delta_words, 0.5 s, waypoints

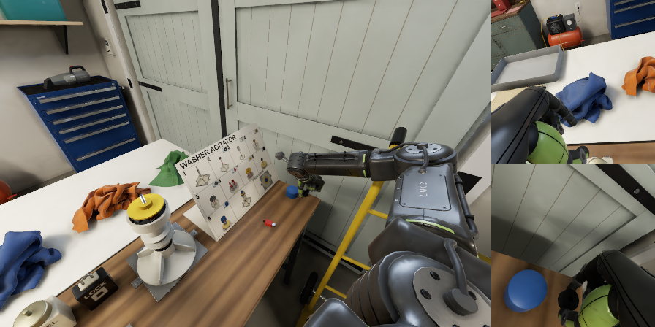R 246 550 563, 0 100 0, 82 0 57, 13, tips 15 26 124, 16 64 126, 6 44 70, -10 41 62, -21 40 55. L -487 337 145, 10 94 32, 95 1 -31, 18, tips 15 -23 124, 15 -70 126, 6 -43 74, -10 -41 66, -22 -39 60. Base. Head -37 35. Camera 1400, 0 58 81, 100 0 0

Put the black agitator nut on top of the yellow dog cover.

R left 75 up 86 near 36 ccw 28 close 13t502515496i502485495m500500495r500501495l500500497 L right 0 tipaway 0 open 1t500500500i500500500m500500500r500500500l500500500 B500500500
